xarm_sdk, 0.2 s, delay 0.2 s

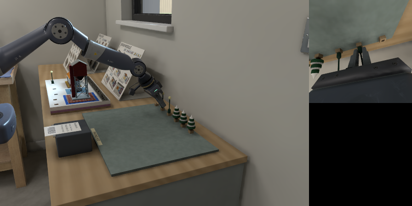R 811 -75 42, 56 0 -83, 0 100 0, 14. Base. Camera 303 -1121 452, 39 86 -33, 91 -40 1
arm.set_servo_cartesian([811.3, -75.0, 42.2, -179.8, 34.1, -179.8])
arm.set_gripper_position(106)
base.move(0.0, 0.0, 0.0)

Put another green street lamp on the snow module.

arm.set_servo_cartesian([811.0, -74.4, 50.1, -179.8, 34.1, -179.8])
arm.set_gripper_position(68)
